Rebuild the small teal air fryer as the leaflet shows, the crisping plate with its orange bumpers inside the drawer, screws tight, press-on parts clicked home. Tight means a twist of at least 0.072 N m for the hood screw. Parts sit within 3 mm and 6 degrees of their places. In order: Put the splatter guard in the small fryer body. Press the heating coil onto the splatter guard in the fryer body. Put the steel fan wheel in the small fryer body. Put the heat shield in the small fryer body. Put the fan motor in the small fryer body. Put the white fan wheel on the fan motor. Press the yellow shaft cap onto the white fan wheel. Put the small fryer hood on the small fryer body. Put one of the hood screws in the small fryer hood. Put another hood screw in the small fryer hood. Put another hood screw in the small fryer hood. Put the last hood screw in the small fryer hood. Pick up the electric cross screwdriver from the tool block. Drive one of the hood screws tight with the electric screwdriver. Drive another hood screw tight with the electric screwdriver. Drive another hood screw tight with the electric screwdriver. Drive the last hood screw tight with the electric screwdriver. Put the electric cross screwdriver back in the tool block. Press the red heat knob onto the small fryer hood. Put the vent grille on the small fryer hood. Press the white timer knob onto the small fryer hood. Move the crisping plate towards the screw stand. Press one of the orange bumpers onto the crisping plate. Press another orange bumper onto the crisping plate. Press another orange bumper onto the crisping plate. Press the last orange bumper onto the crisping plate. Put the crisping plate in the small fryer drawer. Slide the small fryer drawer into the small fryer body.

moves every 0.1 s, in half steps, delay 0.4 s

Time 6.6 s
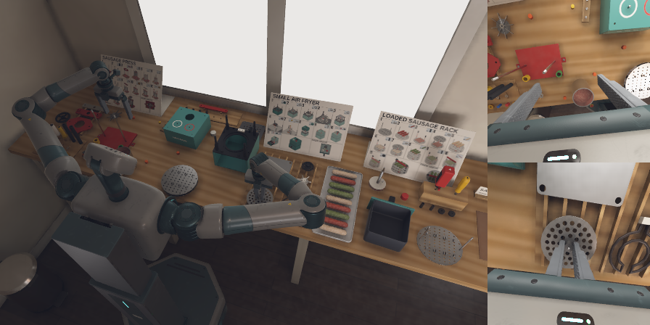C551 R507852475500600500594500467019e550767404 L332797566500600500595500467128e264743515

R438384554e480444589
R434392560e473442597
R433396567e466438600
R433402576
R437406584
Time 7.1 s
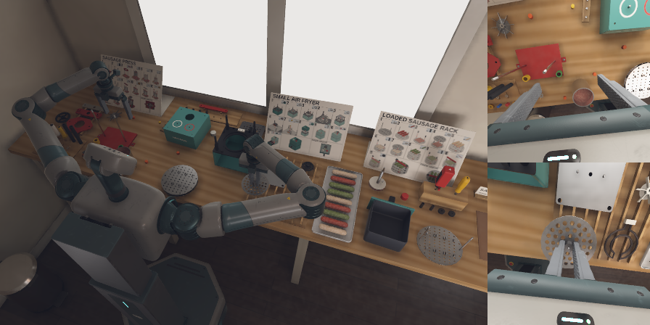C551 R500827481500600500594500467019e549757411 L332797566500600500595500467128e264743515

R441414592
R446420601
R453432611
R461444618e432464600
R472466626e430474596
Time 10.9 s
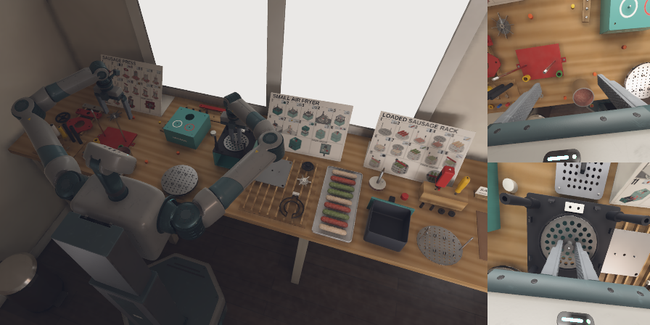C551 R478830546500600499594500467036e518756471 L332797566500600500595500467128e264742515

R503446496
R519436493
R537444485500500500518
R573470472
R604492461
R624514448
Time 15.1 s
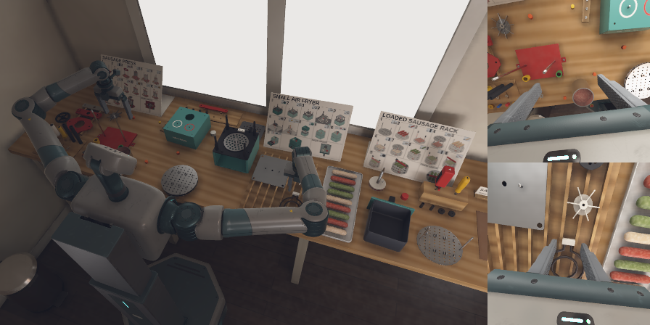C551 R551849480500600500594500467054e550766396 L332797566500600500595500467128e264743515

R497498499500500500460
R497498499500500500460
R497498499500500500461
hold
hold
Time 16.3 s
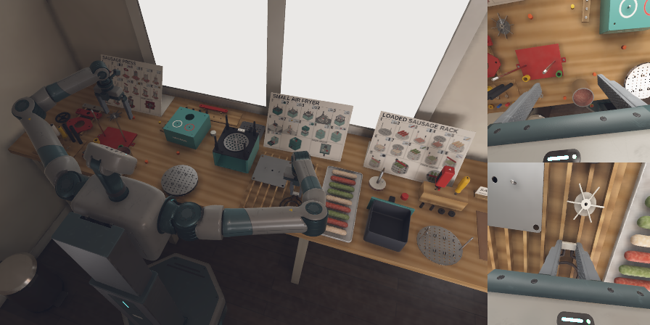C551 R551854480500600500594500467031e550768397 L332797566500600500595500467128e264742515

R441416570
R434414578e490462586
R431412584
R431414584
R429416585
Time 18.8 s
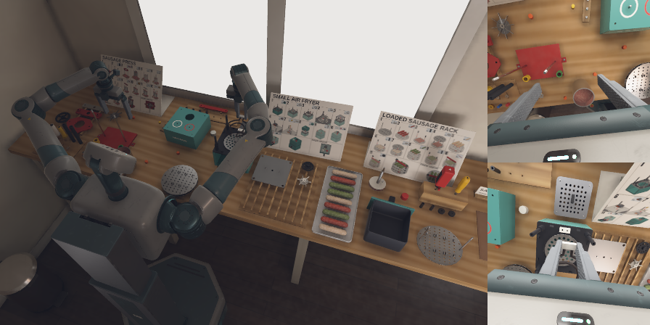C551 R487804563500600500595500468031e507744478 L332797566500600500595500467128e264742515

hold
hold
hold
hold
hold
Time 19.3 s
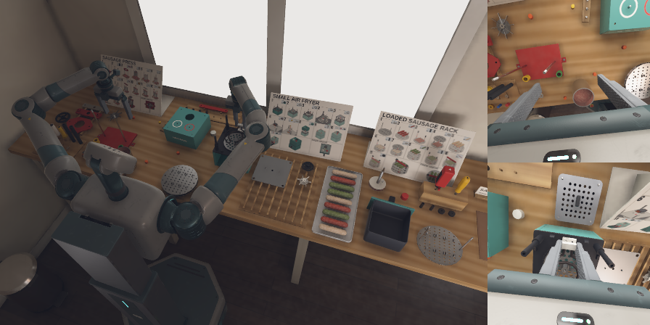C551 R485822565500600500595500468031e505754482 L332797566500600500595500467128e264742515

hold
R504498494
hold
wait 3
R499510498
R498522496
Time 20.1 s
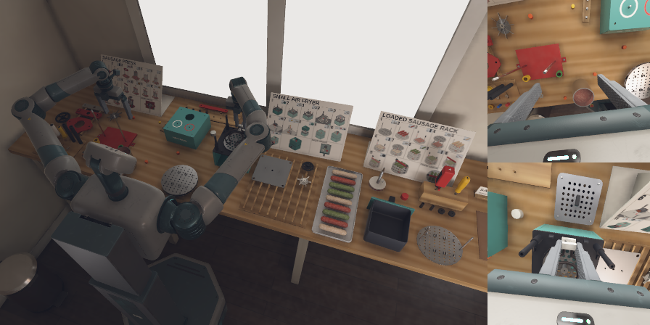C551 R485822565500600501595500468031e506755481 L332797566500600500595500467128e264742515

R500528496
R501524497
R501514497
hold
hold
hold
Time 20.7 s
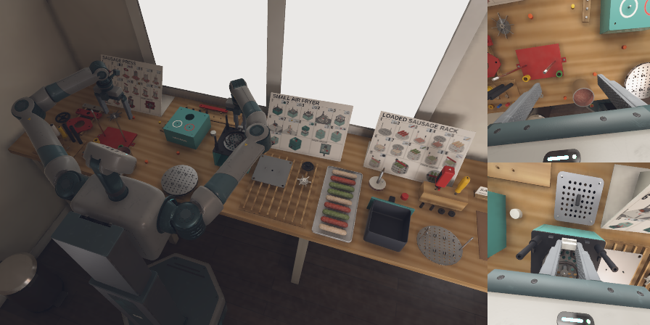C551 R485825565500600500595500468031e506756481 L332797566500600500595500467128e264742515

R503498496500500500515
hold
hold
hold
R500496496
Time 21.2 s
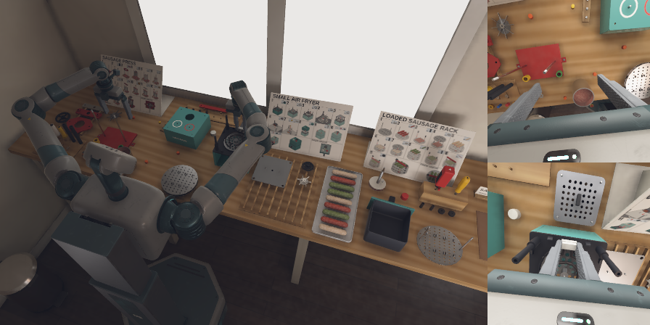C551 R485827565500600501595500468031e506758481 L332797566500600500595500467128e264742515

R499480494
R495466487500500500516
R487464462
R480476434
R474488412e554482452
R472494404e555488450
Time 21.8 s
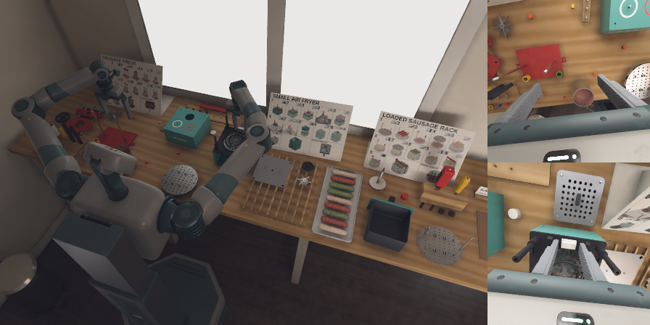C551 R485827565500600500595500468046e506757481 L332797566500600500595500467128e264742515

R476506422e540500464
R484516446e525510478
R491518473e508510494
hold
hold
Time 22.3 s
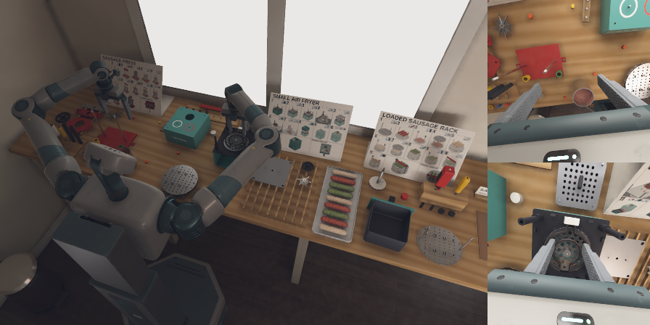C551 R480822551501600501595499468062e515753474 L332797566500600500595500467128e264743515

R500498496
hold
hold
R501502497
R501506497
R501510497
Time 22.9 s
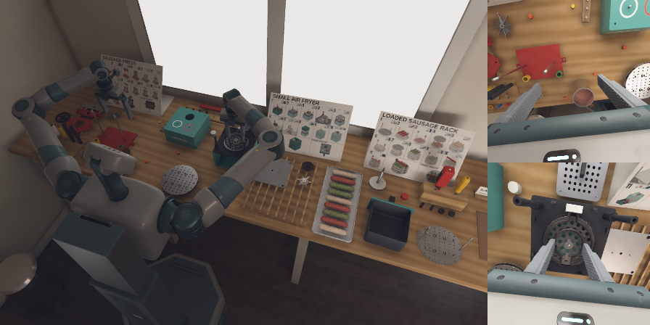C551 R478825546500600500595500468062e518754470 L332797566500600500595500467128e264743515

R501512497
R501514497
R501514497
R501516497
R501522497
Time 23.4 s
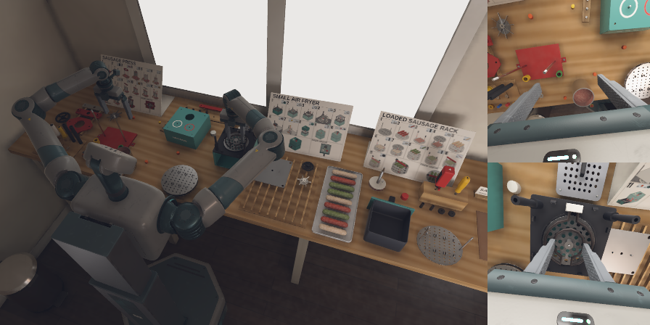C551 R478826546500600500595500468062e518754470 L332797566500600500595500467128e264743515

R501524497
hold
hold
R503496496
R506470495
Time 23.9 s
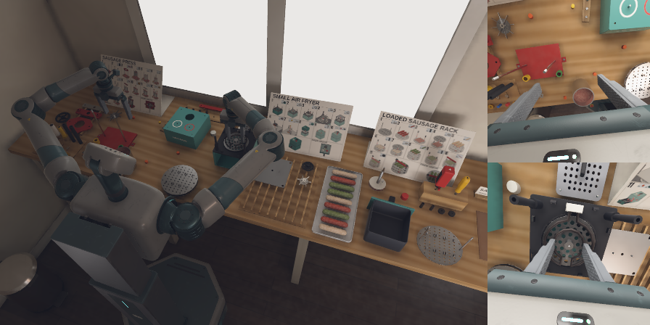C551 R478827546500600501595500468062e518755471 L332797565500600500595500467128e264743515

R521440485
R538412469
R559406452
R578412441
R590422434
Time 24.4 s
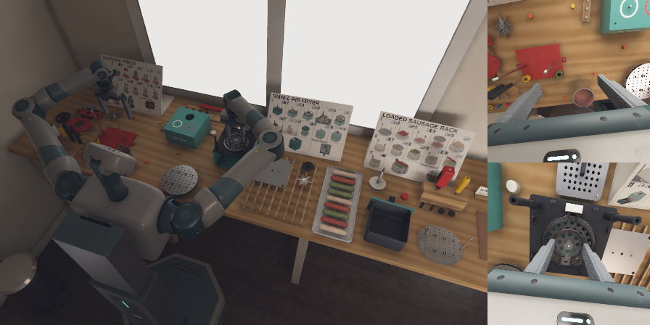C551 R479825546500600500595500468062e518755471 L332798566500600499595500467128e264743515

R595430432
R595432432498500501500e545472426
R597434431
R598434428
R596434429
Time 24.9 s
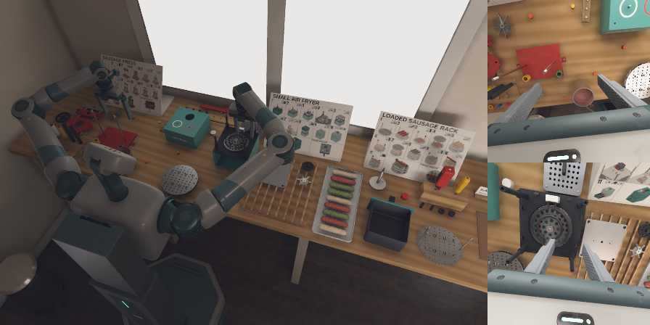C551 R493807536500600501595500468062e526747460 L332797566500600500595500467128e264743515

R596436429
R590438434
R575448444
R553458459
R530474476
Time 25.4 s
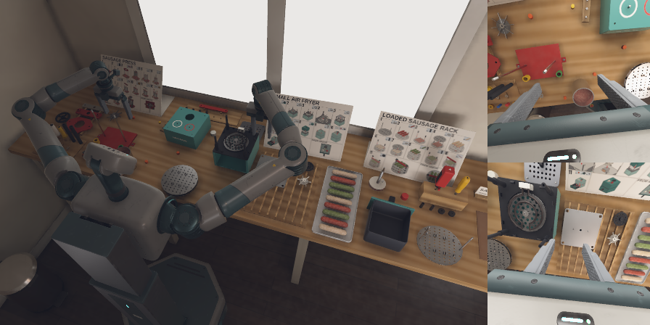C551 R513794522500600501595500468062e536742443 L332797566500600500595500467128e264743515

hold
hold
R501498497
hold
hold
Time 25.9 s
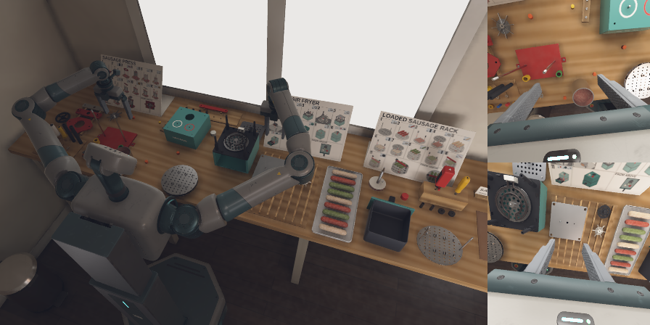C551 R526785513500600500595500468062e540740432 L332797566500600500595500467128e264743515

B501502496
B505507483
B510515465
B515521450
B518525440
B519526437
B517525440
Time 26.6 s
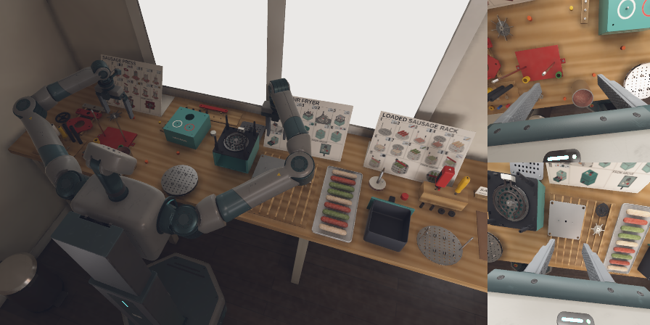C551 R527785512500600500594500467062e540740430 L333797566500600500594500467128e266743519

B515521448
B511515462
B505508481
hold
R497498494
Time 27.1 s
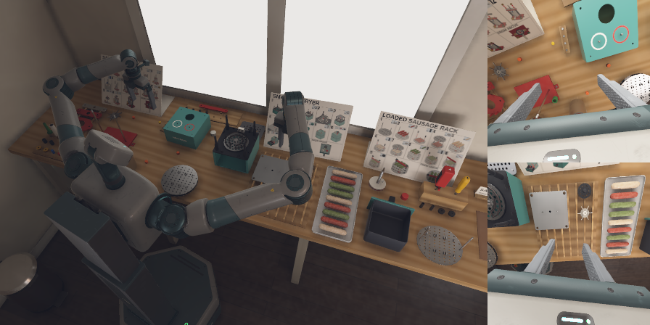C551 R540785491500600500585500447062e535740408 L363798587500600499584500446128e286743553

hold
hold
hold
hold
hold
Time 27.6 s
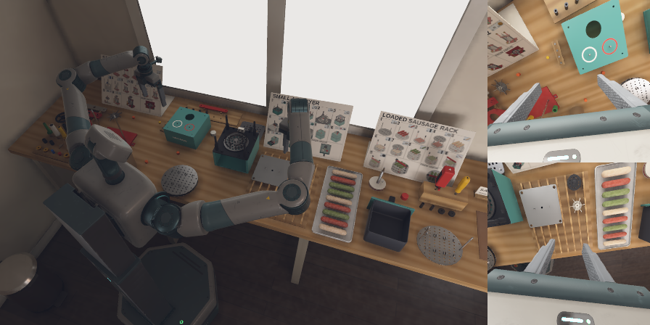C551 R542785483500600500581500441062e532740401 L373797591500600500580500441128e294743564

hold
hold
hold
L477510508500498500500
L455524519500496500488
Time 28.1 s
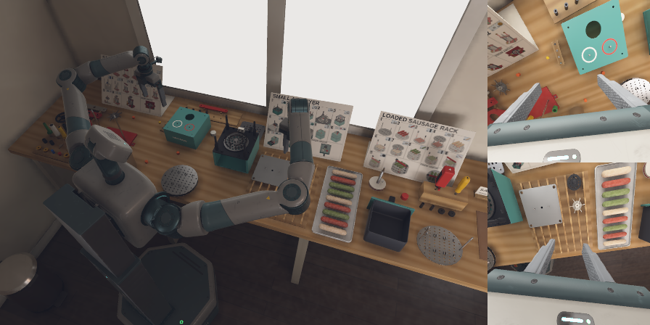C551 R543785483500600500581500441062e532740401 L374797592500600499580500441128e294743564

L426540533500492500500
L406550541500490500500
L393554548500488500500
L389556550500488500500
L388556551501488501500e442532472
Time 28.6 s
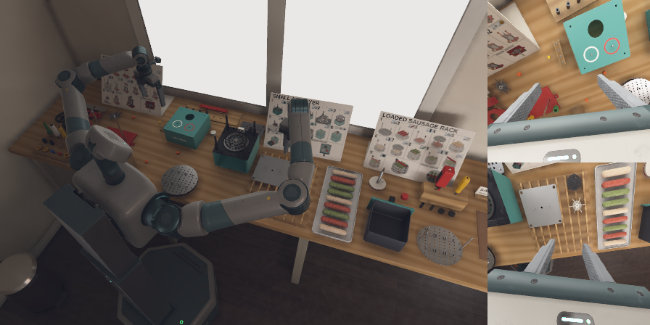C551 R543785483500600500581500441062e532740401 L372798592500600500581500441128e292744563

L388554551503490500500e442528470
L388554551503490500500
L388554551500488500500
L388556551501488501500
L388554551501488501500
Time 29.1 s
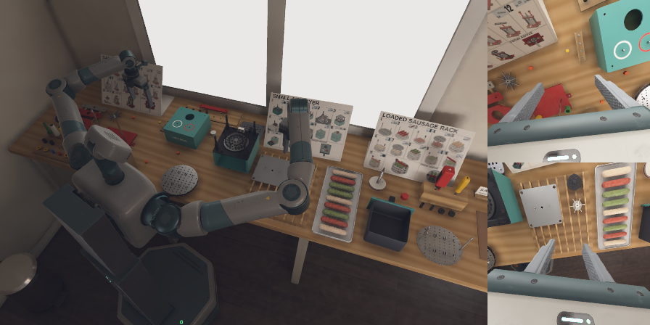C551 R542785483500600500581500441062e532740401 L352809602500600499585499447116e278752558

L388556551501488501500
L389554550501488501500
L389556550503488500500
L390558548503488500500
L390562548503488500500e499510499
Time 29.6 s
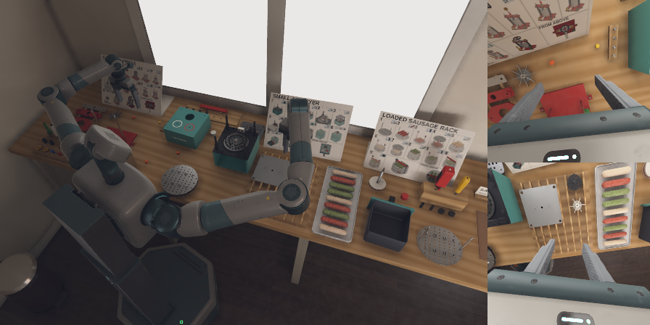C551 R542785483500600500581500441062e532740401 L327822614500600499589499455116e268758552

L396566548501490501500
L408572543501492501500
L425576534503492503500
L450572521
L476558510
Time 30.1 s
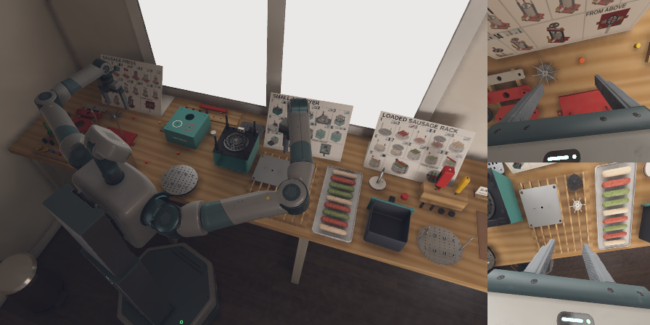C551 R542785483500600500581500441062e532740401 L304835625501600499593499463116e264763549

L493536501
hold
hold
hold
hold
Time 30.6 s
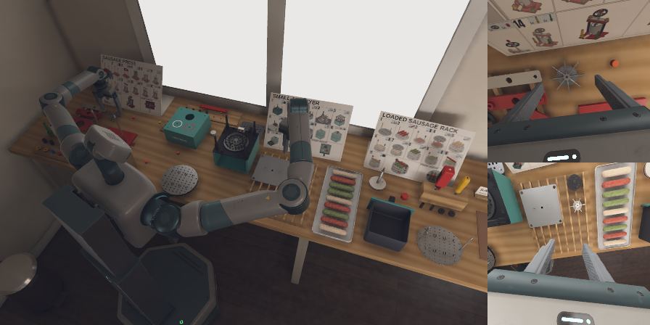C551 R542785483500600500581500441062e532740402 L289850632500600500595500467116e267766551

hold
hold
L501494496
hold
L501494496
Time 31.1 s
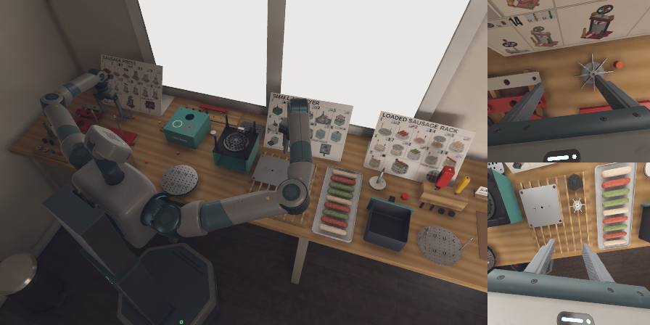C551 R542785483500600500581500441062e532740402 L289852632500600500595500467116e267766551

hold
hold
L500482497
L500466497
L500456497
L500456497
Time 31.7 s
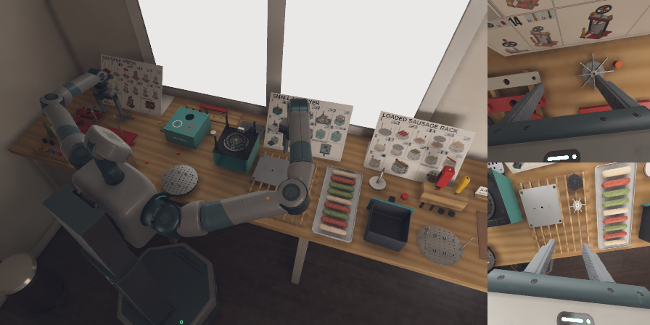C551 R542785483500600500581500441062e532740402 L289852632500600500595500467116e266766551

L500468497
hold
hold
hold
B499501500
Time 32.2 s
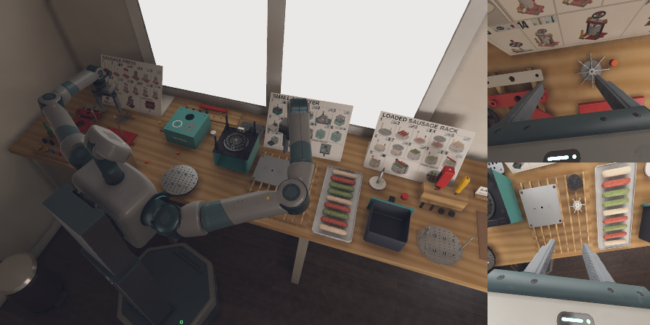C551 R542785483500600500581500441062e532740402 L289846632500600500595500467116e265765551

B494507499
B484517498
B473528497
B466536497
L489500497500500497500 B464538496
B466535496
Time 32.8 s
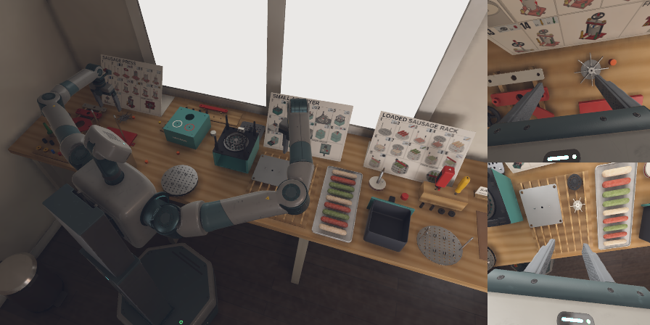C551 R542785483500600500581500441062e531740401 L289844632499600500595501467116e264765550

B473528497
L511496500 B484517498
hold
hold
hold
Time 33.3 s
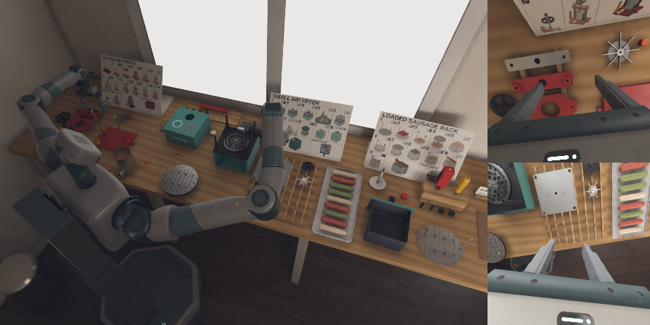C551 R516784477501600500580500440062e506740396 L265845630501600500594500466116e241765548

hold
hold
hold
hold
hold
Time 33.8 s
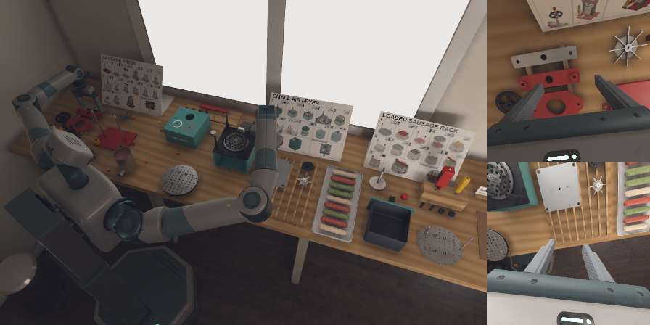C551 R513786476500600500580500439062e501741395 L263844630500600500594500465116e237765549

hold
hold
hold
hold
hold
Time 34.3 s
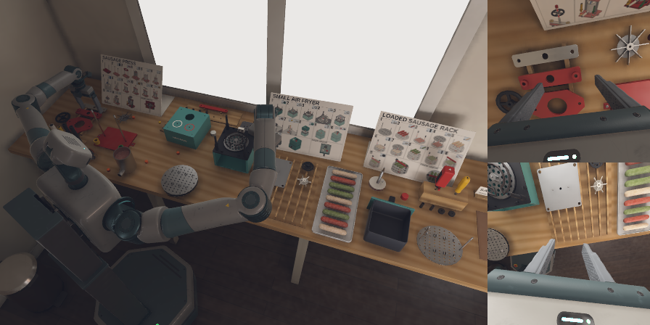C551 R512785476500600500580500439062e501740395 L262845630500600500594500466116e236765548

L514496497500492500500
L531494497500484500500
L555494495500472500500
L569496495500464500500
L581498495500458500500
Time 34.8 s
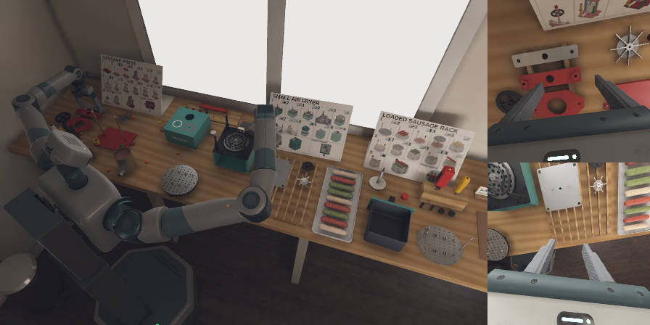C551 R512785476500600500580500439062e501740395 L262845629500600500594500466116e236765548

L585500497500456500500
L586500495500454500500
L586500495500454500500
L585502494500456500500
L585504494500456500500e547494527
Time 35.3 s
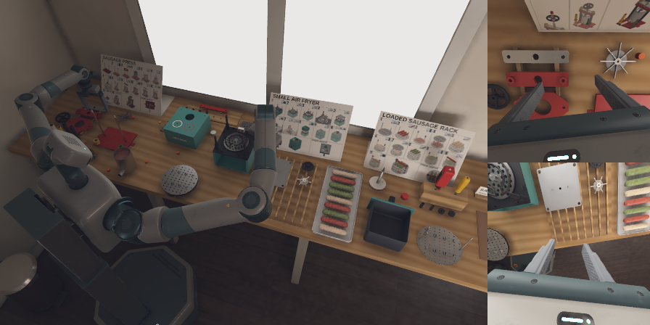C551 R512785476500600500580500439062e501740395 L272844629500600500599500485116e240764551

L585504494501456499500e547494527
L583506495501456499500e551492528
L574510494500460500500e547502524
L561514495500468500500e544502521
L540526497500480500500
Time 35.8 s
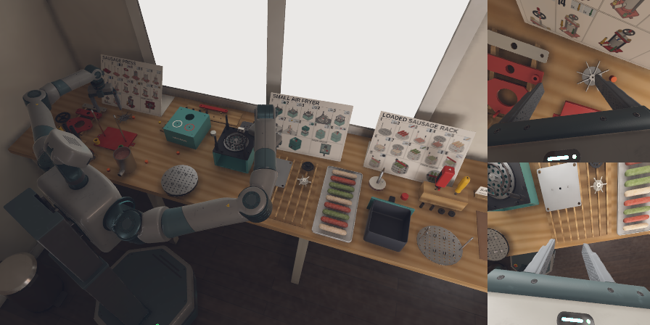C551 R512785476500600500580500439062e501740395 L290845629499600500598501518116e247764556

L518532498
L506526497
hold
hold
hold
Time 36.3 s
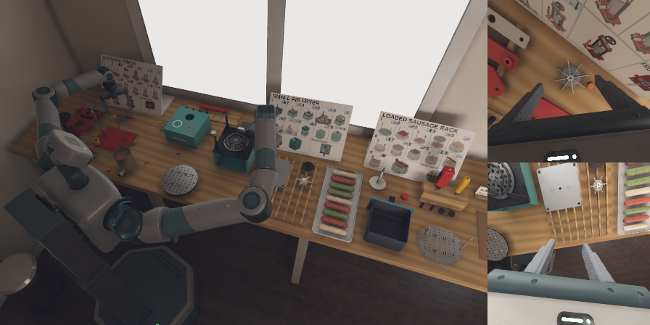C551 R512785476500600500580500439062e501741395 L305849628499600500590501543116e256764560

hold
L499516499
L499534499501500499500
L499546499
L499544499
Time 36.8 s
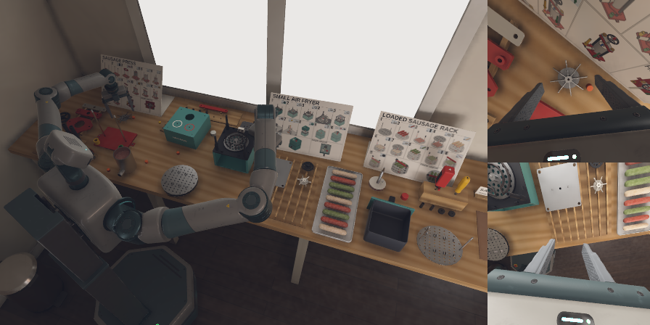C551 R512785476500600500580500439062e501741395 L305852628499600500590501544116e257765561

L500528497
hold
L500502497
L500498497500500500460
L499498499500500500460
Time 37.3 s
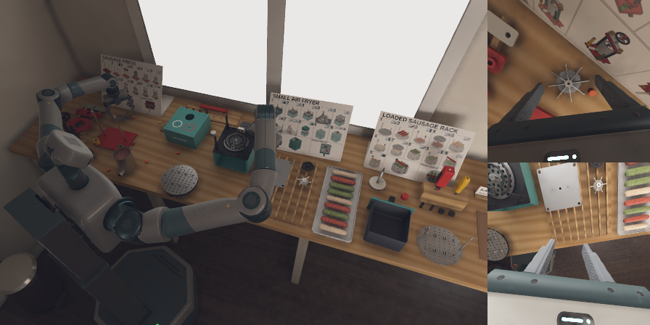C551 R512785476500600500580500439062e501741395 L305860628500600500590500544116e257768561

L499498499500500500460
L500496497500500500490
L500496497500500500490
L500496497500500500490
hold
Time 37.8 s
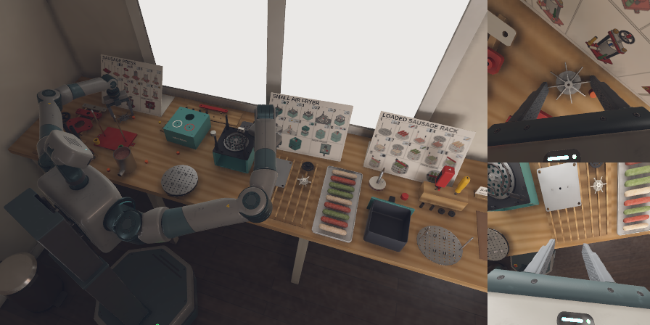C551 R512785476500600500580500439062e501741395 L305861628500600500590500544095e258768561

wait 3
L500474497
L500446497
L499410499
L499384499e493460496
L500366497e496450496
L501358496
L500354497
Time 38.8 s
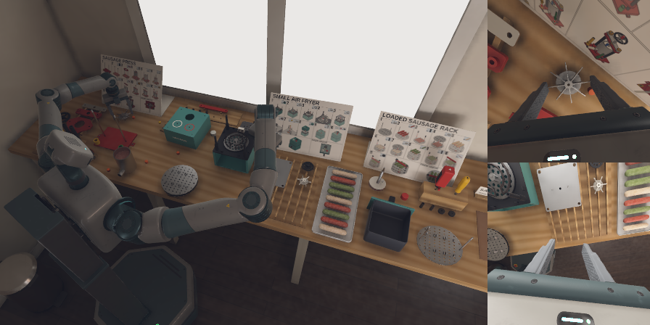C551 R512785476500600500580500439062e501741395 L305856628500600500590500544095e257767561

L500352497
L499354499
L500358497e520448503
L500376497
L500400497
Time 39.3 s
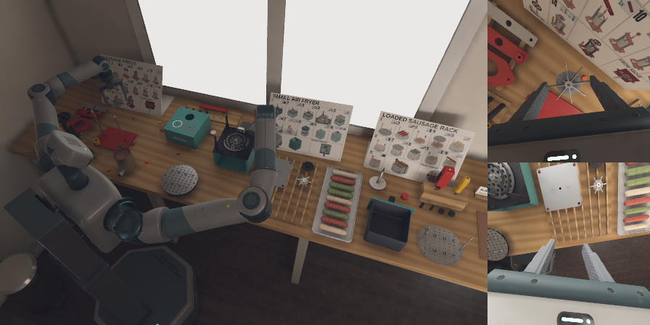C551 R512785476500600500580500439062e501741395 L305828628500600500590499544095e254758559

L500438497
L500468497
hold
hold
hold
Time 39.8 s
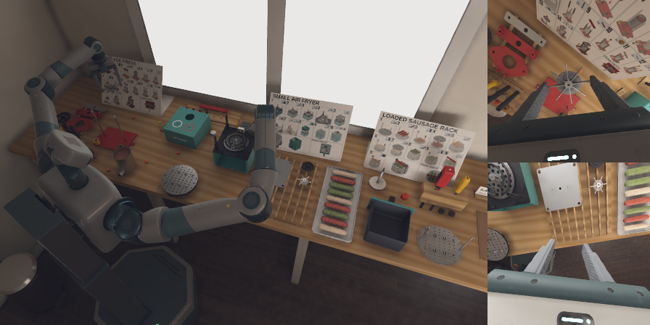C551 R512785476500600500580500439062e501740395 L305803628500600500590500544095e256749559

hold
B501495502
B502487505
B504478509
B506469513
B508460517
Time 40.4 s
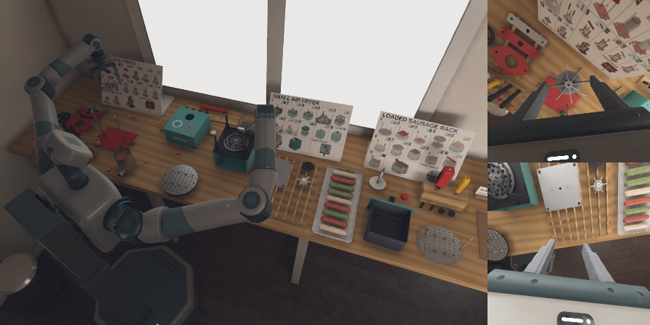C551 R512785476500600500580500439062e501740395 L305800628500600500590500544095e257747559

B509452519
B510446522
B512441525
B513437526
B513434527
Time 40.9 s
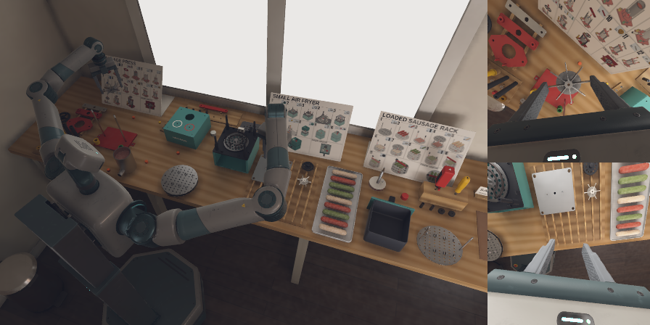C551 R524785477500600500582500443062e513741395 L310800619500600500588500548095e263747550

B513432528
B514432529
B514433528
B513435527
B512438525
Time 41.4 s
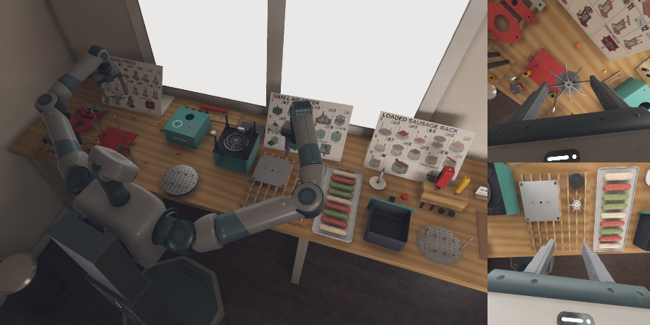C551 R547785481500600500587500451062e544740398 L321801601500600500583500556095e281747528

B511443524
B510449521
B509456518
B507464515
B505472512
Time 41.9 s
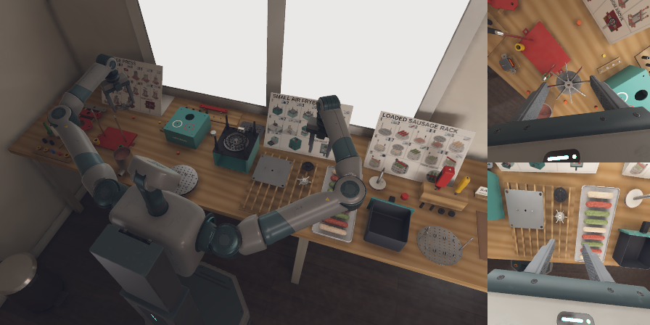C551 R570785486500600500592500460062e578740404 L333800585500600500577500564095e302747507

B503481508
B502490504
hold
hold
hold
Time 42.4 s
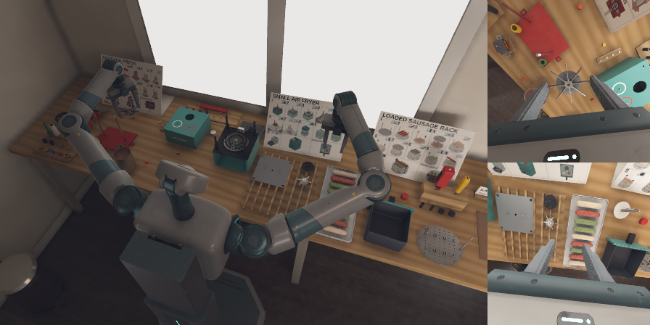C551 R587785491500600500594500466062e598740410 L344800574500600500573500569095e317747494

hold
hold
hold
hold
hold
